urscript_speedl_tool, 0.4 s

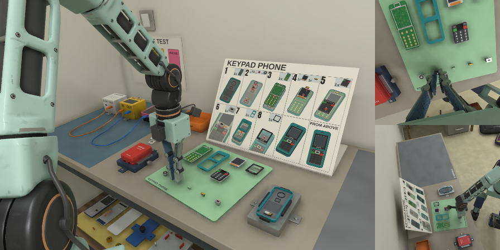R -76 458 649, -1 100 -1, 71 0 -70, 8. Camera 493, -4 43 90, 100 9 0

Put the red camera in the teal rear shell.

speedl(in_tool([0.035, 0.111, -0.076, 0.00, 0.00, -0.05]), a=5)
rq_move(244)
